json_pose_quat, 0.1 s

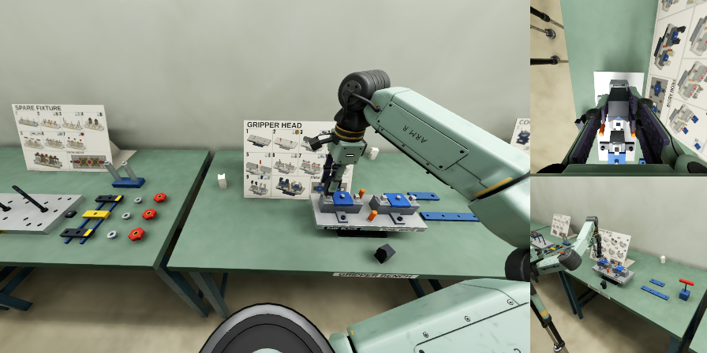R 619 -179 192, 0 1 -100, 100 2 0, 27. Base. Head 1 41. Camera 240 2 537, 76 2 -65, 2 -100 0
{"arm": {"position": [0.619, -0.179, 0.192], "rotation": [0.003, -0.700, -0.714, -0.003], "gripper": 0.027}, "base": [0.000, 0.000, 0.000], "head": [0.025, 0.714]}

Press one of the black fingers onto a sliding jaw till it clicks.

{"arm": {"position": [0.619, -0.185, 0.192], "rotation": [0.000, -0.707, -0.708, 0.000], "gripper": 0.000}}
